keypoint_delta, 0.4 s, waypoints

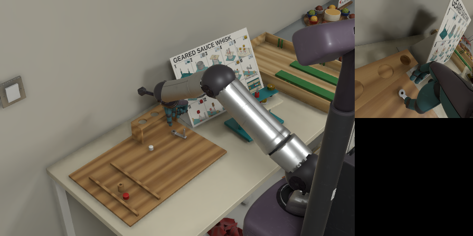R -31 1161 1476, 0 100 0, 36 0 93, 41, tips 15 19 124, 24 75 125, 6 75 125, -9 40 66, -21 39 60. Base. Camera 1248, -1 62 79, 100 1 0

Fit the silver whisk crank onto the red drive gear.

R500520500504500507498501491t500504500i500496500m500496500r499500500l500500499 B500500500
